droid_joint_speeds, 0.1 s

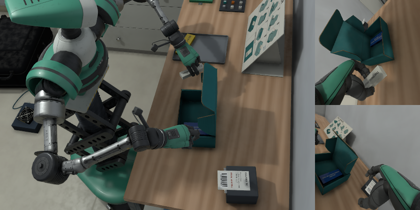R joints 54 67 -30 104 93 -64 -6, 535 -261 255, 9 24 -97, 81 54 21, 64, tips 15 7 125, 24 86 126, 7 87 126, -10 40 66, -21 39 59. L joints 51 72 -55 130 53 -56 5, 457 195 111, 24 21 -95, -65 76 0, 28, tips 15 -24 125, 23 -67 126, 6 -67 125, -10 -43 56, -22 -41 51. Torso joints 250. Base. Camera 744 -859 1290, -26 56 -79, 95 29 -11

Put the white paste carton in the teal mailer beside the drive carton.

[0.00, 0.00, 0.00, 0.00, 0.00, 0.00, 0.00, 0.33, 0.000, 0.000, 0.000, 0.000, 0.000, 0.000, 0.000, 0.000, 0.000, 0.000, 0.000, 0.000, 0.000, 0.000, 0.000, 0.12, -0.42, -0.08, -0.03, 0.29, -0.11, -0.53, 0.86, 0.000, 0.000, 0.000, 0.000, 0.000, 0.000, 0.000, 0.000, 0.000, 0.000, 0.000, 0.000, 0.000, 0.000, 0.000, 0.000, 0.000, 0.000, 0.00]
